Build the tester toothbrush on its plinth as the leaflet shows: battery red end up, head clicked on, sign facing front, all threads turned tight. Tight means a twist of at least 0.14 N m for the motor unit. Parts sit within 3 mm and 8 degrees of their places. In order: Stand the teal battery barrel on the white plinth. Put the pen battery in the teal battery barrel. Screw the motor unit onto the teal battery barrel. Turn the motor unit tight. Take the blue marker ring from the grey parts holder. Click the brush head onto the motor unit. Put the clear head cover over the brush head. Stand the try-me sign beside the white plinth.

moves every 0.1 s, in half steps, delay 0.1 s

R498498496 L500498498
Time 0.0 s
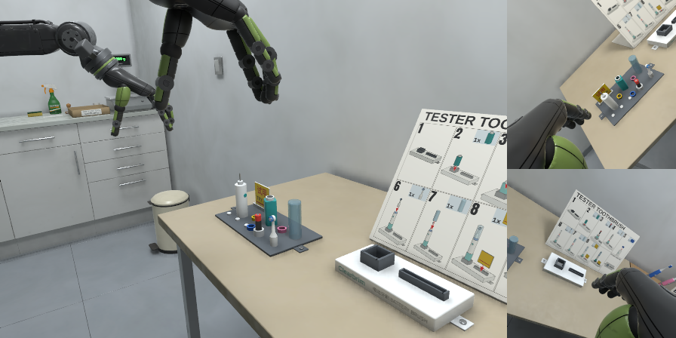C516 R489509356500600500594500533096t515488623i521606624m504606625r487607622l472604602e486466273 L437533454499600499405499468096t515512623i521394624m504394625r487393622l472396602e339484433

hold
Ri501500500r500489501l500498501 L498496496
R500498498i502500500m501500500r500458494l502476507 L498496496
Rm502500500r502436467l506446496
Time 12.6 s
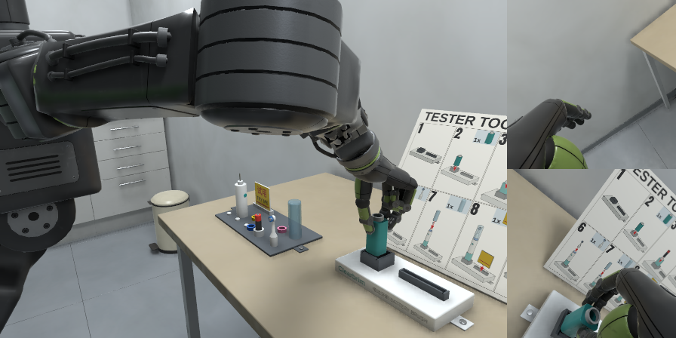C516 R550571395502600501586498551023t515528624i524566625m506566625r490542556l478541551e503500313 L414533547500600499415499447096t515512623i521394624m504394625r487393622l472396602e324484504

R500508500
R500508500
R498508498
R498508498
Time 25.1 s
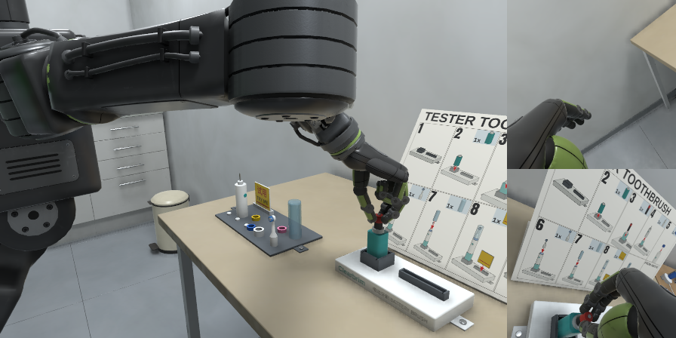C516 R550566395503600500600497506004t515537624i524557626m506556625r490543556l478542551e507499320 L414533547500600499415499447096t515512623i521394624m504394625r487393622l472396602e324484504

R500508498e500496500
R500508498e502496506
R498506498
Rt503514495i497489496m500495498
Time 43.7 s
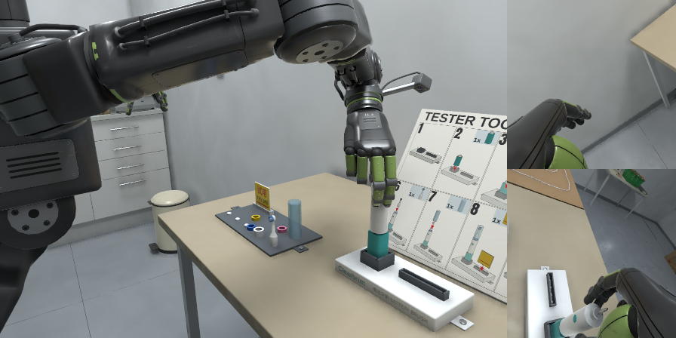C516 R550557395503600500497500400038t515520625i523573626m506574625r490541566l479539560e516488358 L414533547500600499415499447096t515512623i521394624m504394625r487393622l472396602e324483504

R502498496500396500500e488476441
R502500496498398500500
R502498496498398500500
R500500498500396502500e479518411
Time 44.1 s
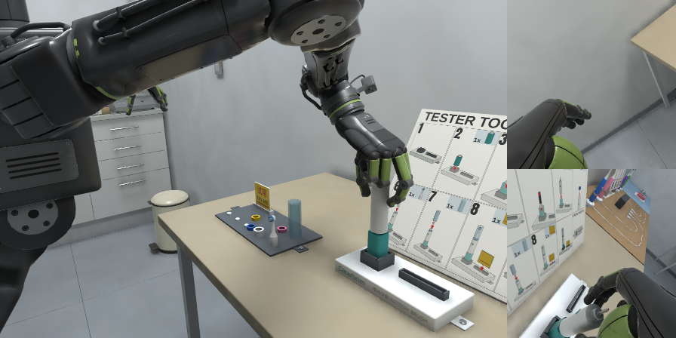C516 R551556395502600501570499428038t515520625i523573626m506574625r490541566l479539560e514483344 L414533547500600499415499447096t515512623i521394624m504394625r487393622l472396602e324483504

R500500498500396502500
R502498496500396500500
R502498498500398500500
R502500500500402500500
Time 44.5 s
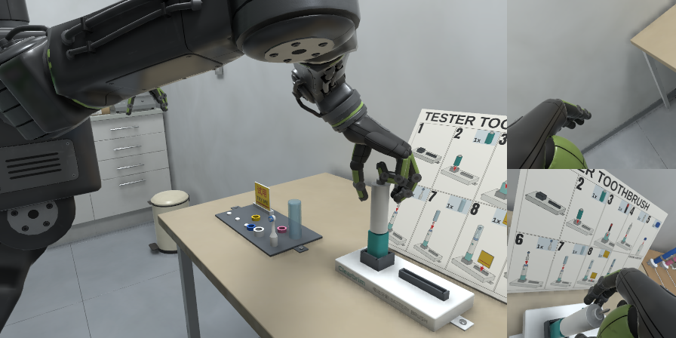C516 R551556395500600500600500500038t515520625i523573626m506574625r490541566l479539560e508488324 L414533547500600499415499447096t515512623i521394624m504394625r487393622l472396602e324483504

R502498500502408498500
R502498500502418500500
R502498498500426500500
R504498500502444500500e493504490
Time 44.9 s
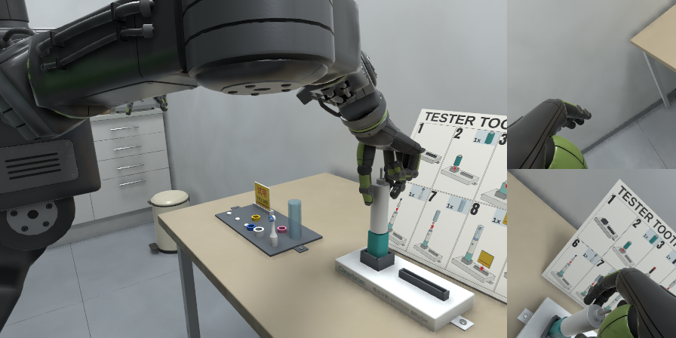C516 R551556395500600499578501563038t515520625i523573626m506574625r490541566l479539560e501493312 L414532547500600499415499447096t515512623i521394624m504394625r487393622l472396602e324483504

R504498500502472500500
hold
hold
hold
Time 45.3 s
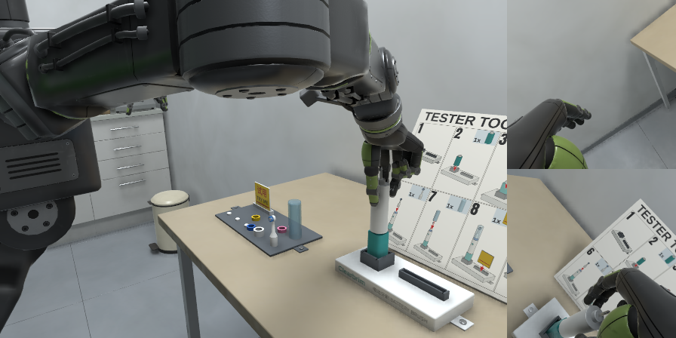C516 R551556395500600499565501576038t515520625i523573626m506574625r490541566l479539560e501494311 L414533547500600499415499447096t515512623i521394624m504394625r487393622l472396602e324483504

hold
hold
R500498496
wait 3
Rt500506500i500494500m500495500
R500500500
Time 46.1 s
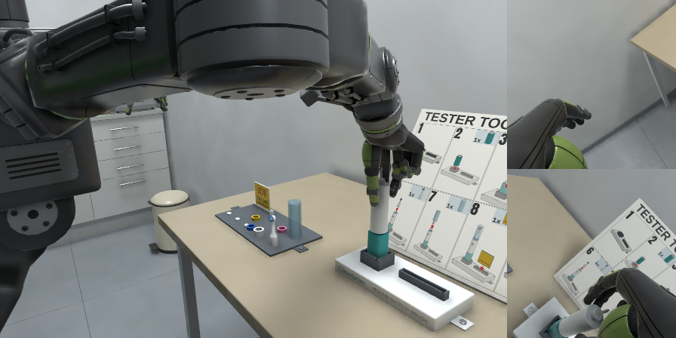C516 R551556395500600499565501576038t515520625i523573626m506574625r490541566l479539560e500494310 L414532547500600499415499447096t515512623i521394624m504394625r487393622l472396602e324483504

Ri500493500m500495500
R500500498500502500500t500505500i500493500m500495500e500508498
R498498498t500505500i500493500m500495500e500510498
Rt500500499i500498500m500495500
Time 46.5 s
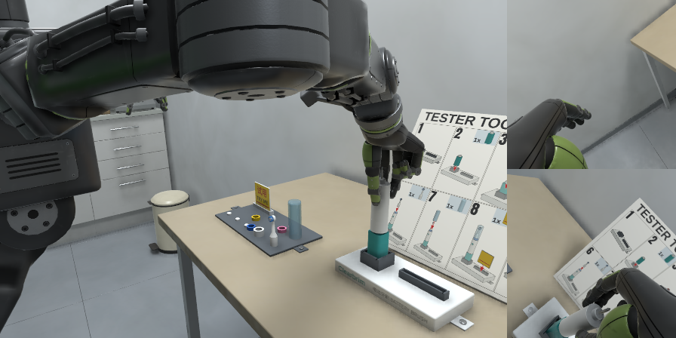C516 R551557395500600499565501576026t515526625i524566626m506568625r490541566l479539560e500494310 L414532547500600499415499447096t515512623i521394624m504394625r487393622l472396602e324483504

Rt500500499i500499499m500495500
R500500498500504500500m500495500
R500498498500520500500t501507499i500494499m500499499
R498498498500536500500t501514497i499492498m500498498r500500498l500501498
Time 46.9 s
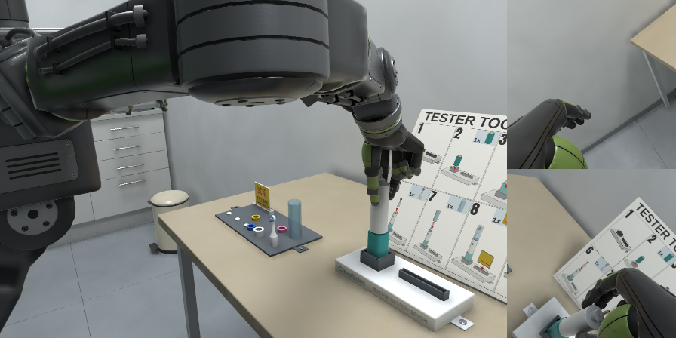C516 R551557395500600499566501575025t515524624i524565626m506563626r490541566l479539560e500495310 L414532547500600499415499447096t515512623i521394624m504394625r487393622l472396602e324483504

R498498498500558500500t501516497i499491498m500497498r500500497l501500497e509508509
R498498498500576500500m500495498
R498500498500590500500t504514497i498491498r500500497l501501497e529500540
R498500498500600500500t504515496i498490497m500493497r500500497l501500497
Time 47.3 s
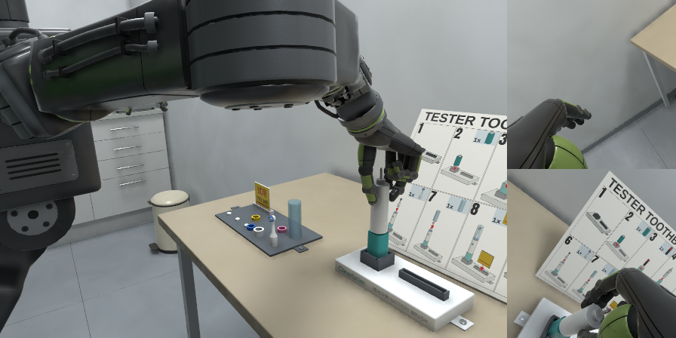C516 R551556395500600500591500541021t513527624i525564626m506563625r490541563l479539557e502496313 L414533547500600499415499447096t515512623i521394624m504394625r487393622l472396602e324483504

R498500498498606500500t505517495i498489496
R498500500498606500500t504518495i498488496m500493497r500500497l500500498
R498498500498606502500l500500498e537480600
R498498498498608502500r500501497
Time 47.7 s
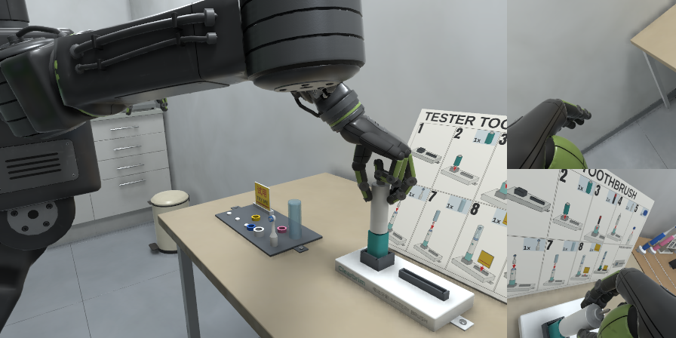C516 R551557395500600500594500466021t514527624i525563626m506563625r490541560l479539554e511494329 L414533547500600499415499447096t515512623i521394624m504394625r487393622l472396602e324483504

R496498498498608500500t505518495m499493497l500501498e521482593
R494500498500606502500e513474589
R496498500500608502500r499501499e506476582
R498498500500608500500e503486574
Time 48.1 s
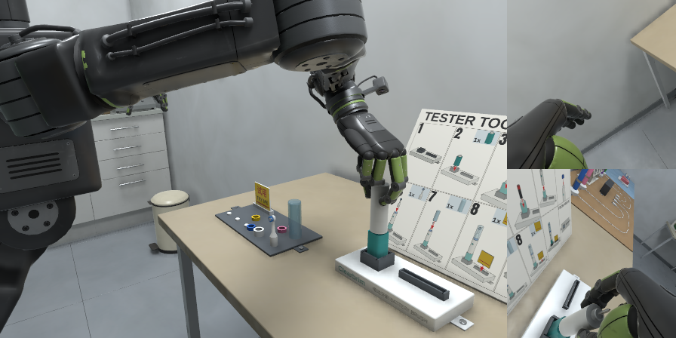C516 R550557395500600500540500408021t514527624i525563626m506563625r491541557l479540552e516489348 L414533547499600499415499447096t515512623i521394624m504394625r487393622l472396602e324483504

R498498500500606500500r499501499l500501499
R500498500500606500500
R500498500500606502500e502526532
R500498500502604500500
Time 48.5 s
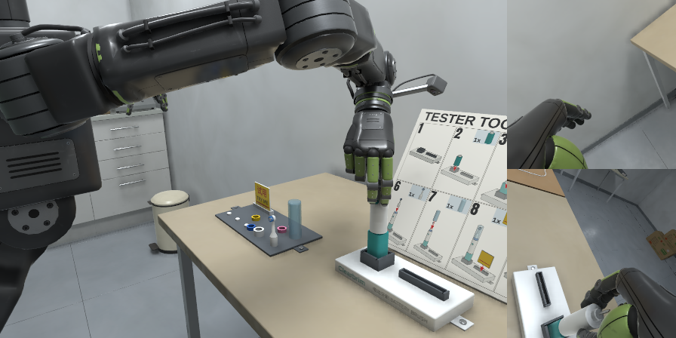C516 R550557395500600499459499409021t514527624i525564626m506562625r490542556l478541551e517491361 L414533547500600499415499447096t515512623i521394624m504394625r487393622l472396602e324483504

R500498500502604500500
R500498498500606500500
R502498498500606500500
R502498498502606500500
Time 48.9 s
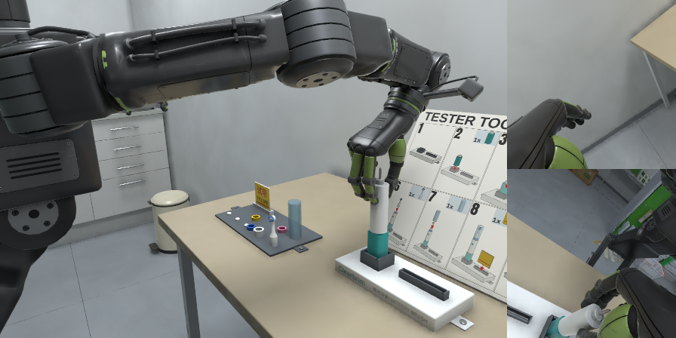C516 R550557396500600499406499467021t515527624i525564626m506562625r490542556l478542551e518496362 L414533547500600499415499447096t515512623i521394624m504394625r487393622l472396602e324483504

R502498496502606500500
R500498496502606500500
R500498498502606500500
R500498498502606500500
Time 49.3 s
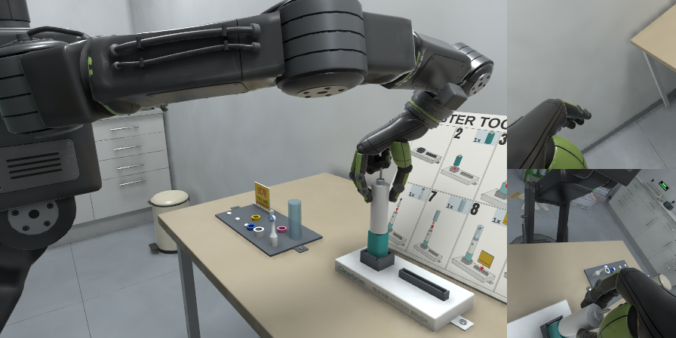C516 R551557396500600499411500545021t514527624i525564626m506562625r490542556l478542551e516497345 L414533547500600499415499447096t515512623i521394624m504394625r487393622l472396602e324483504

R500498496500606500500
R500498496500606500500
R498496500502582498500t505518495i497487496m500494498r500501500
R498496500504538498500
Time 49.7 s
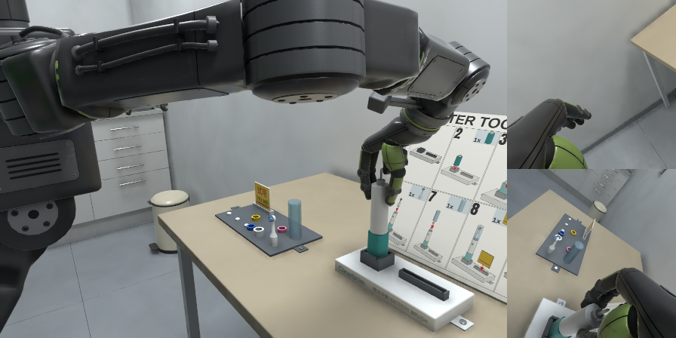C516 R551557395499600498472502596021t515527624i525564626m506562625r490542556l478542551e509496323 L414532547500600499415499447096t515512623i521394624m504394625r487393622l472396602e324483504

hold
hold
hold
hold
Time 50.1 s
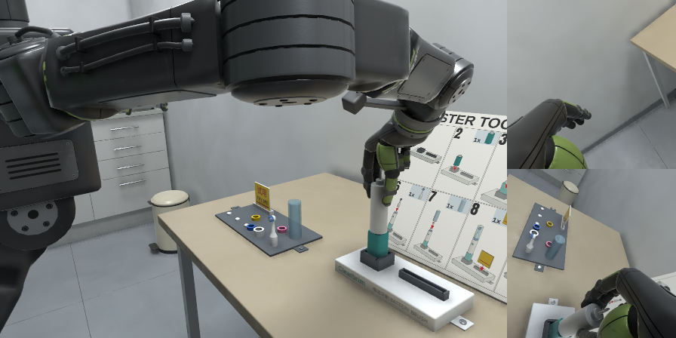C516 R551557396500600499488500599021t515527624i525564626m506562625r490543556l478542551e506496319 L414532547500600499415499447096t515512623i521394624m504394625r487393622l472396602e324483504

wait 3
Rt502509498i499493498m500497499
R498496498500498500500t499500500i500499500m500499500
R498496498500496500500t500498500i500502500m500502500
R498498500500490500500t500496500i500504500m500504500e505492510
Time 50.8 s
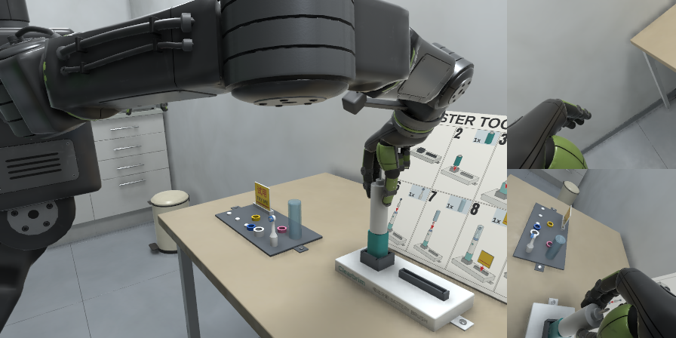C516 R551557395500600499487501599022t515526625i525564626m506562625r490543556l478542551e506496319 L414533547500600499415499447096t515512623i521394624m504394625r487393622l472396602e324483504

R498498500500472500500t500492499i500511499m500511499r500499502l500499501
R498498500500450500500t500493500i499510499m500510500r500500504l501497503
R498500500500426500500t500497500i499506499m500507500r500499505l501498505
R498498500500406498500t500501500i499500500r500499503
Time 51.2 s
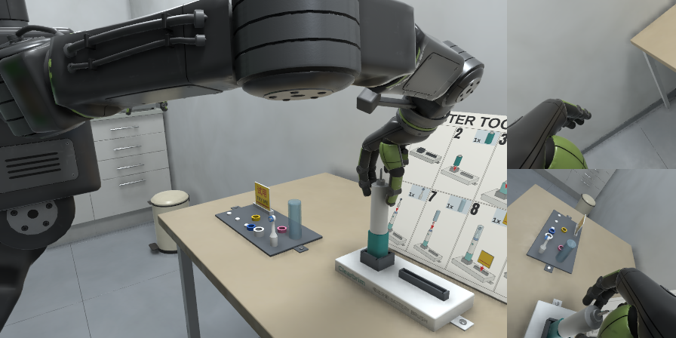C516 R551557396500600499466501594038t515519624i525573625m506571625r490542558l478540552e509496324 L414532547500600499415499447096t515512623i521394624m504394625r487393622l472396602e324483504

R496498500500396498500r500497504
R494500500498394500500r500498503l500501503
R496500498498394500500r500498503l500500504
R496498498498396500500r500500502
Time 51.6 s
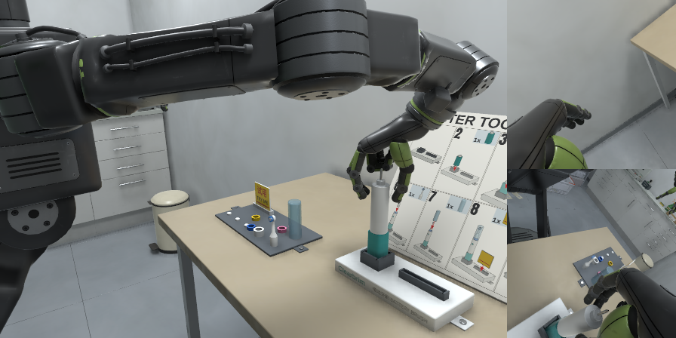C516 R551557396500600500411500545039t515520624i524573625m506574625r490540563l479539556e516498344 L414533547499600499415499447096t515512623i521394624m504394625r487393622l472396602e324483504

R496498496498396498500r500500502e504490578
R496498496498394498500
R498496494498394498500
R498498494498394498500
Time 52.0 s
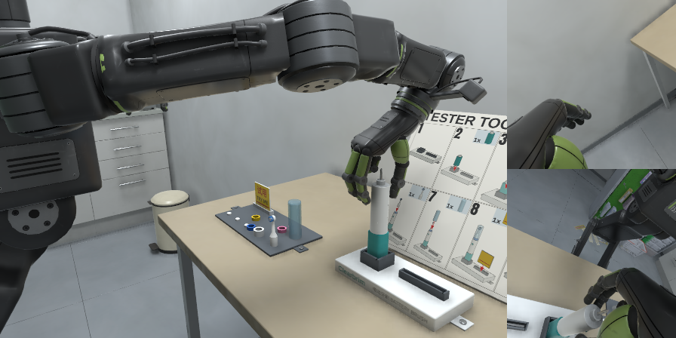C516 R550557396499600500405500468038t515520624i524573625m506574625r490540566l478539560e518496361 L414533547500600499415499447096t515512623i521394624m504394625r487393622l472396602e324483504

R498498494498396498500e496468504
R500498494498396500500
R500498494500396500500
R500500494500396500500
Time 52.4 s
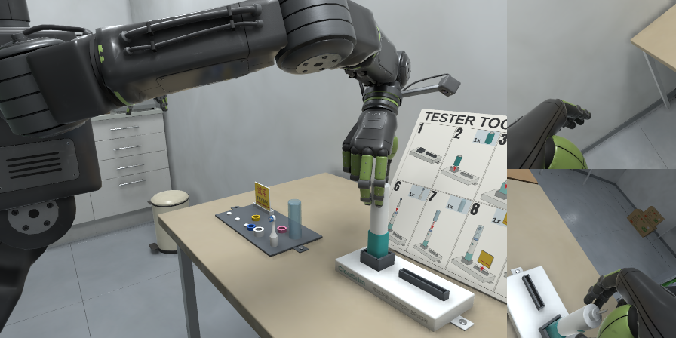C516 R550557395500600499458499409038t515520624i524573625m506574625r490540566l478539560e517490361 L414533547500600499415499447096t515512623i521394624m504394625r487393622l472396602e324483504

R502500494500396500500
R502498496500396500500
R500498496500396500500
R500500496500396500500e483484427
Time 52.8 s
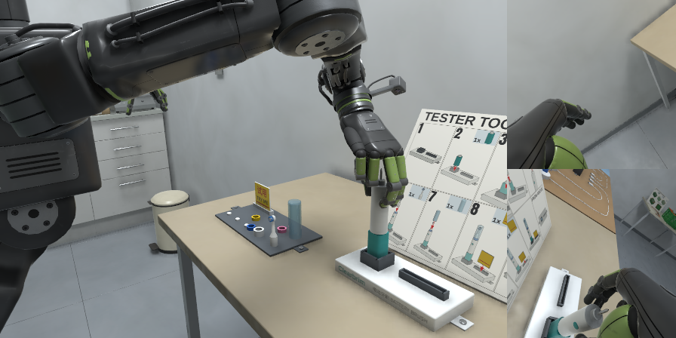C516 R550557395500600499536500407038t515520624i524573625m506574625r490540566l478539560e515485351 L414533547500600499415499447096t515512623i521394624m504394625r487393622l472396602e324483504

R502500498502398500500
R502498498502396500500e477524407
R502498498500396500500
R502500496500398500500
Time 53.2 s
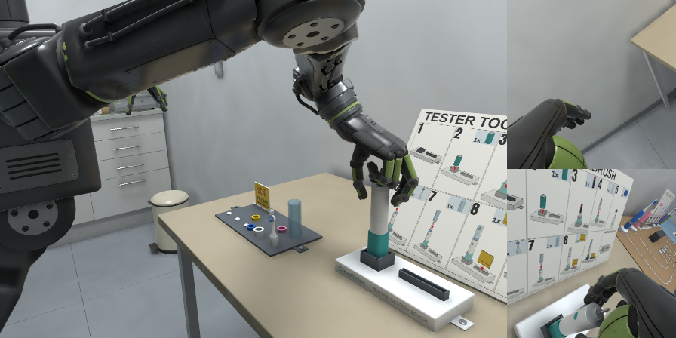C516 R551557395499600499592500461038t515520624i524573625m506574625r490540566l478539560e511486333 L414533547500600499415499447096t515512623i521394624m504394625r487393622l472396602e324483504

R502498498502400500500
R502498498502404500500
R502498500502414500500e470514452
R502498500502424500500
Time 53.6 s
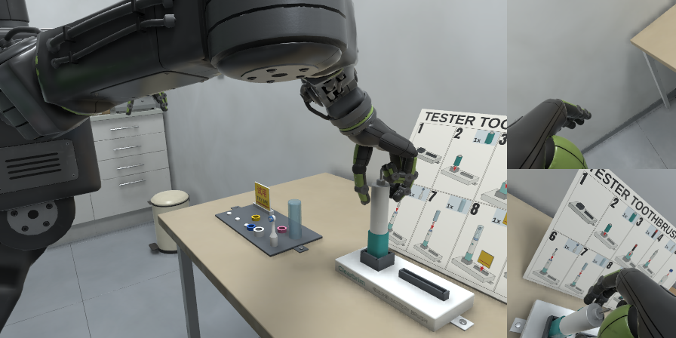C516 R551557395500600498593501536038t515520624i524573625m506574625r490540566l478539560e503492315 L414532547500600499415499447096t515512623i521394624m504394625r487393622l472396602e324483504

R502498500502432500500
R502498500502456500500
R502498498502484500500
hold
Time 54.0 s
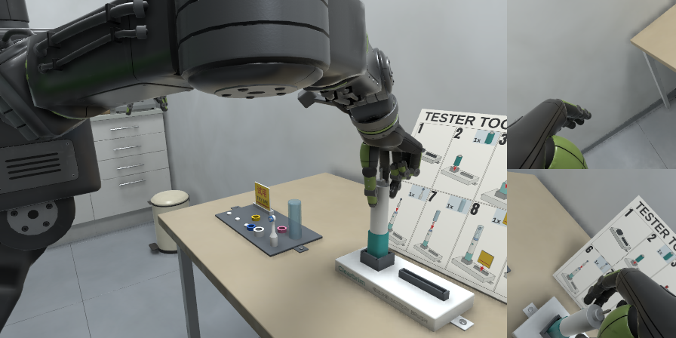C516 R551557395501600499566501575038t515520624i524573625m506574625r490540566l478539560e500494311 L414532547500600499415499447096t515512623i521394624m504394625r487393622l472396602e324483504

hold
Rt500504500i500495500m500496500
hold
Rt500504500i500495500m500496500
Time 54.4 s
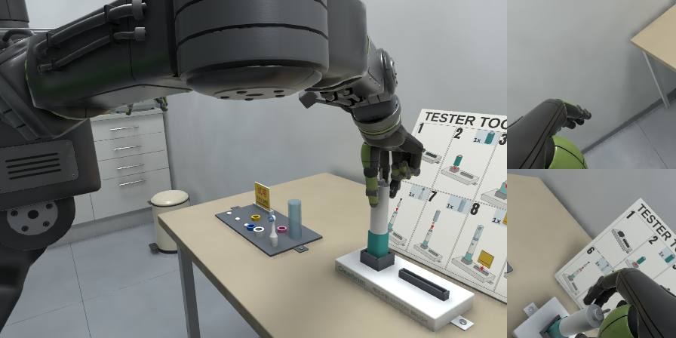C516 R551557395500600499565500576035t515522624i524571626m506572625r490540566l478539560e500494310 L414532547500600499415499447096t515512623i521394624m504394625r487393622l472396602e324483504

R500498500500502500500t500504500i500495500m500496500
Rt500504500i500495500m500496500
Rt500504500i500495500m500496500
Rt500499500i500499500m500496500
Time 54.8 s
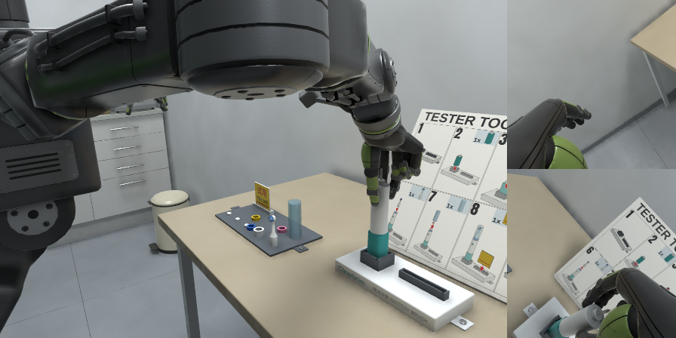C516 R551557395500600499566500575026t515525624i524566626m506567625r490540566l478539560e500494310 L414532547500600499415499447096t515512623i521394624m504394625r487393622l472396602e324483504

R500498498500504500500m501496501
R500498498500520500500m501496501
R498500498500536500500m500498500e502508500
R498500496500558500500t501512497i499494498m499496497r500501499l500500499e509516507
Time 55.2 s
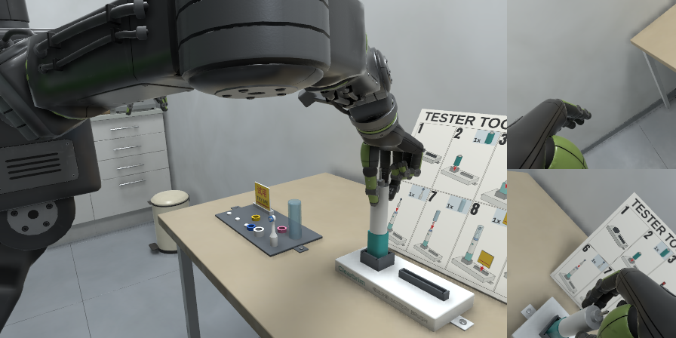C516 R551557395500600499573500568025t515524624i524565626m507563626r490540566l478539560e501494311 L414532547500600499415499447096t515512623i521394624m504394625r487393622l472396602e324483504

R498500496500578500500t502517496i499491498m499495497r500500497l501500497
R498498498500588500500t502519495i499490497m500494497
R500498498500590500500t503520495i498488497m500493497r500500497
R498498500500590500500t504522493i498486495m500492496r500500497l501500497
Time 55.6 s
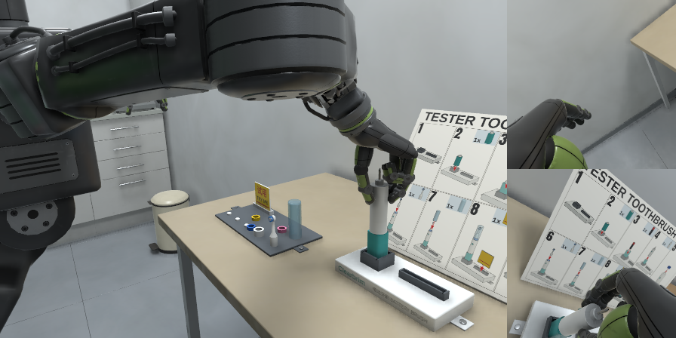C516 R551557395500600500599500517021t514527624i524564626m506562624r490540563l479539557e504495316 L414532547500600499415499447096t515512623i521394624m504394625r487393622l472396602e324483504

R498498500498588500500t504524492i497485495m499490496e536476576
R498498498498570500500t505527490i497483494m499489495r500500497
R498496498498550500500t506528490m500488495r500501497l500500498
R498496498498540502500i497483494l500500498
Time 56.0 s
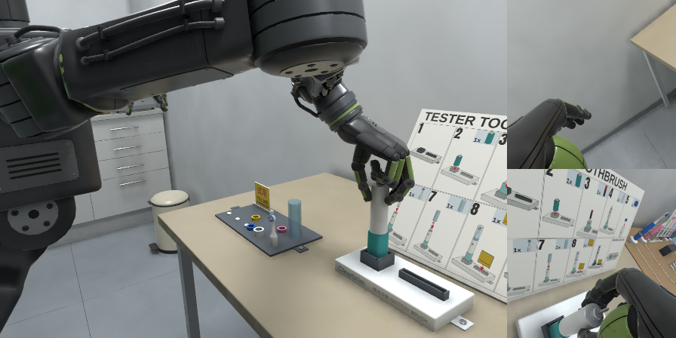C516 R551557395501600500592499460019t513528624i524564626m505561624r490540560l479539554e511491330 L414533547499600499415499447096t515512623i521394624m504394625r487393622l472396602e324483504

R498498496500536502500m500489495r500501498l500501498e511492537
R498498498500536500500
R498496498500536500500t505528489r500501498l500501499
R498498498500536500500
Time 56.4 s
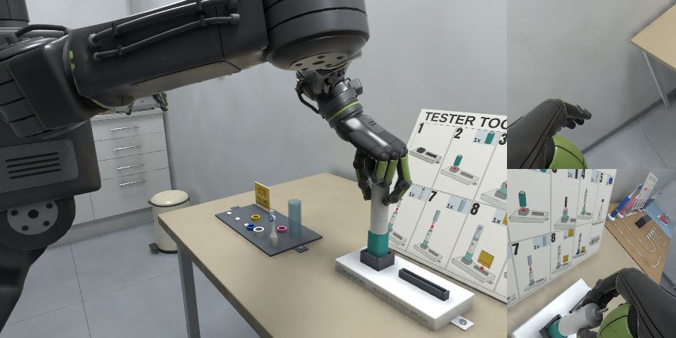C516 R550557395500600500577500436020t515528624i524564626m506561624r490541558l479540552e514490338 L414533547500600499415499447096t515512623i521394624m504394625r487393622l472396602e324483504

R498498498500536500500
R498498498500536500500r499501499l500501499
R498498498500536500500
R498498498500536500500
